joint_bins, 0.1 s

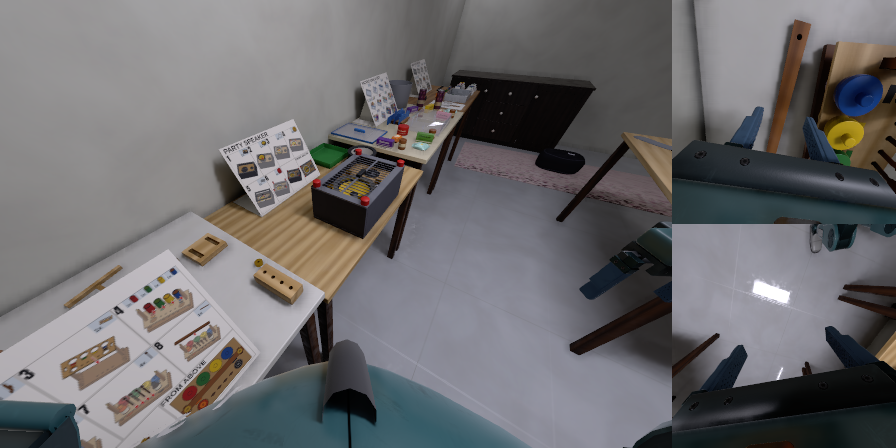R joints 25 106 -28 115 102 -83 17, 325 -462 241, 0 0 -100, 0 100 0, 110. L joints 105 98 -125 50 101 -74 100, 205 769 100, 0 0 -100, -51 -86 0, 56. Torso joints 430. Base. Camera 113 3 565, 74 3 -67, 4 -100 0

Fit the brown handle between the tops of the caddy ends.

128 128 128 128 128 128 128 255 125 123 116 124 141 137 125 130 128 128 128 128
